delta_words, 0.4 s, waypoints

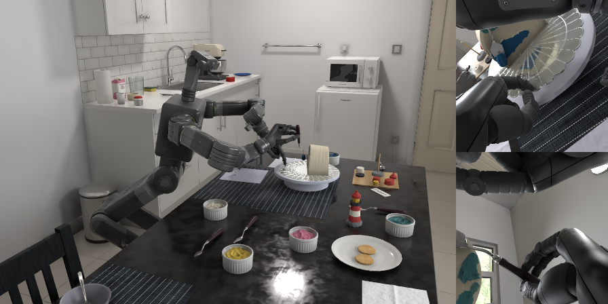R 288 440 1673, 96 -16 -23, 14 -46 88, 9, tips 15 35 124, 24 57 125, 6 59 124, -10 43 56, -22 42 51. L 199 590 1775, 1 100 0, -90 1 43, 0, tips 33 -78 95, 29 -110 122, 6 -40 64, -10 -38 59, -22 -38 54. Base. Camera 664, 0 29 96, 100 2 0

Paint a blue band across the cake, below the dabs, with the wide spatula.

R right 15 down 1 near 22 tipleft 1 close 9t502514495i498491497m500494498r500500500l501500500 L down 1 away 1 tipaway 0t501501500i500502500m500500500r500500500l500501500 B500500500
